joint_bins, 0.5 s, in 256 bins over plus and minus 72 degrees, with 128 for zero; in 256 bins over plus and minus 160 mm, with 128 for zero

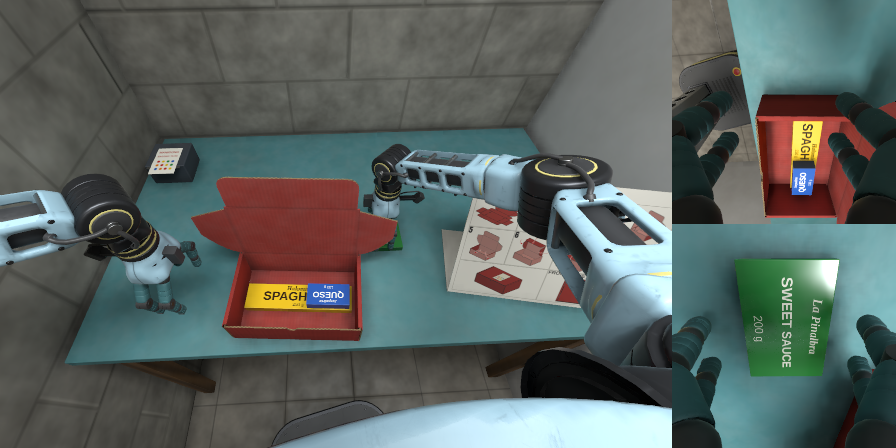R joints 69 35 -98 62 -97 64 43, 543 -255 857, -1 0 -100, -98 21 1, 108, tips 19 -62 131, 19 62 131, -19 62 131, -19 -62 131. L joints 104 51 -122 114 -91 67 45, 424 201 1001, 0 0 -100, 96 -28 0, 76, tips 19 46 131, 19 -46 131, -19 -46 131, -19 46 131. Torso joints 819. Base. Head -15 54. Camera 125 -19 1510, 57 -15 -81, -26 -97 0

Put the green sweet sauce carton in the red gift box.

123 122 128 117 129 124 123 247 128 128 128 128 128 128 128 128 128 128 128 128 128 128 128 128 128 128 128 175 128 128 128 128 128 128 128 128 128 128 128 128 128 128 128 128 128 128
